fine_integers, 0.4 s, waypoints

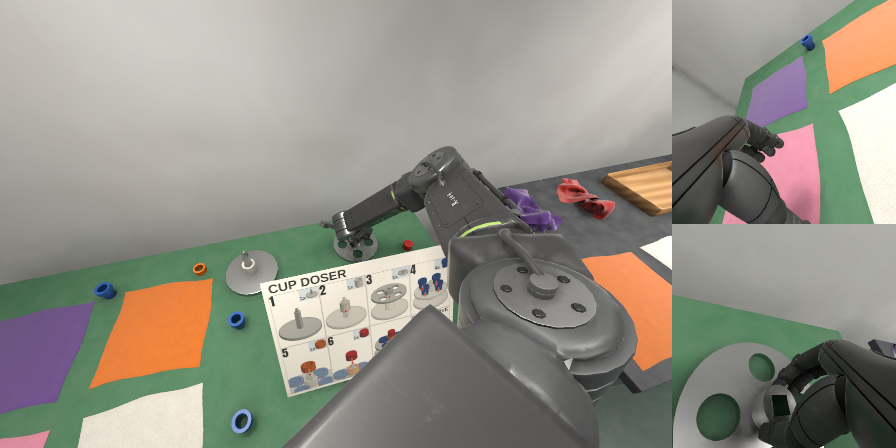R 490 -454 874, 0 0 -100, 32 -95 0, 28, tips 12 18 105, 20 59 105, 5 58 105, -8 34 48, -18 34 44. L 369 432 1000, 0 0 -100, -100 0 0, 81, tips 13 10 103, 18 -89 104, 3 -90 105, -11 -90 102, -24 -88 86. Base. Head -40 48. Camera 114 -50 1569, 51 -43 -74, -64 -77 0
48959,-45422,87434,-31005,-5011,0,2758,1248,1845,10458,2042,5900,10547,499,5826,10541,-791,3395,4821,-1775,3351,4376,36927,43229,99985,22191,-22200,-11,8060,1260,1035,10330,1774,-8904,10425,337,-8954,10525,-1056,-9012,10210,-2368,-8788,8574,0,0,0,-6965,8387

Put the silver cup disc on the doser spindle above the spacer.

49041,-45480,88472,-31017,-4991,-15,1242,1864,5754,8558,1731,3750,9819,436,3762,9609,-889,3508,4695,-1778,3467,4261,36910,43187,100027,22193,-22201,0,8060,1260,1035,10330,1774,-8904,10425,337,-8954,10525,-1056,-9012,10210,-2368,-8788,8574,4,8,1,-6968,8386
